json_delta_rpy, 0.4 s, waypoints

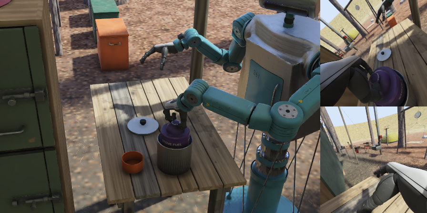R 414 -443 209, 71 33 -62, 42 -91 0, 96, tips 15 -12 123, 21 106 124, 4 106 125. L 535 12 184, -2 -2 -100, -31 95 -2, 15, tips 18 -25 107, 17 -66 108, 6 -45 63. Base. Camera 1117 1037 992, -39 -76 -53, -90 44 2

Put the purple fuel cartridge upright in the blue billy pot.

{"right": {"position": {"x": -0.1, "y": 0.0, "z": 0.1}, "index": {"index_x": 0.0, "index_y": -0.1, "index_z": 0.0}}, "left": {"position": {"x": -0.5, "y": -0.4, "z": -61.9}, "grip": 0.00, "thumb": {"thumb_x": 1.0, "thumb_y": -14.0, "thumb_z": -6.9}, "index": {"index_x": 2.8, "index_y": 15.9, "index_z": -8.0}, "middle": {"middle_x": 0.0, "middle_y": 0.0, "middle_z": -0.1}}}
